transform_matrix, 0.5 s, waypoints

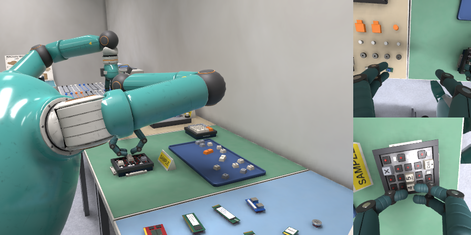R 356 -31 36, 0 0 -100, -87 49 0, 9, tips 0 -16 130, 12 11 131, -12 9 130. L 473 186 171, 1 0 -100, -41 -91 0, 97, tips 0 58 145, 12 -57 146, -12 -57 147. Base. Camera -238 -799 417, 71 65 -26, 67 -74 -3
right matrix: -0.491 -0.871 -0.005 0.356 -0.871 0.491 -0.004 -0.031 0.006 0.002 -1.000 0.036; gripper: 0.009; thumb: 0.000 -0.016 0.130; index: 0.012 0.011 0.131; middle: -0.012 0.009 0.130
left matrix: 0.912 -0.410 0.005 0.473 -0.410 -0.912 -0.003 0.186 0.006 0.001 -1.000 0.171; gripper: 0.097; thumb: 0.000 0.058 0.145; index: 0.012 -0.057 0.146; middle: -0.012 -0.057 0.147
base: 0.000 0.000 0.000

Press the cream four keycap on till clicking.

right matrix: -0.491 -0.871 -0.004 0.354 -0.871 0.491 -0.004 -0.031 0.006 0.002 -1.000 0.037; gripper: 0.019; thumb: 0.000 -0.020 0.130; index: 0.012 0.018 0.131; middle: -0.012 0.017 0.130
left matrix: 0.911 -0.413 -0.001 0.473 -0.413 -0.911 -0.010 0.186 0.003 0.010 -1.000 0.171; gripper: 0.098; thumb: 0.000 0.058 0.146
